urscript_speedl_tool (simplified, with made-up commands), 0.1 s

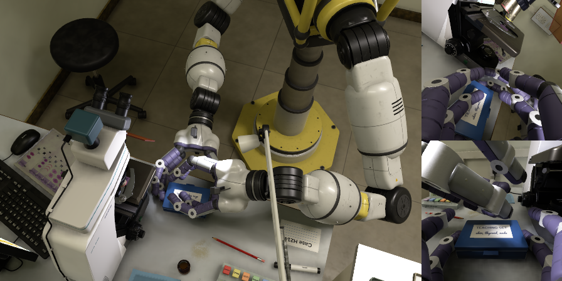R -87 1226 533, -17 17 -97, -98 0 17, 163, tips 29 -94 235, 29 94 235, -29 80 237, -29 -81 237. L -103 1153 532, -87 45 20, -6 -50 86, 31, tips 29 29 234, 29 -28 234, -29 -30 235, -29 29 235. Camera 1274, -1 86 51, 100 1 0

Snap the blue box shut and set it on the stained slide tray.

right: speedl(in_tool([0.034, 0.003, -0.042, -0.04, -0.01, 0.01]), a=5)
right: rq_move(49)
right: set_thumb([0.000, 0.000, 0.000])
right: set_index([0.000, 0.000, 0.000])
right: set_middle([0.000, 0.000, 0.000])
right: set_ring([0.000, 0.000, 0.000])
left: speedl(in_tool([0.055, -0.079, -0.074, 0.23, 0.44, -0.45]), a=5)
left: rq_move(216)
left: set_thumb([0.000, 0.000, 0.000])
left: set_index([0.000, 0.000, 0.000])
left: set_middle([0.000, 0.000, 0.000])
left: set_ring([0.000, 0.000, 0.000])
